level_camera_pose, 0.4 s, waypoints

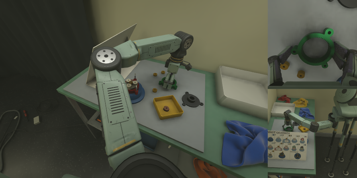R 219 430 494, 0 100 0, -44 0 -90, 106. Base. Head 18 45. Camera 460, 0 71 71, 100 0 0
R555607374500600500456500410106 B500500500 E500500

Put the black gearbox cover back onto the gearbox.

R526583365500600500456500410096
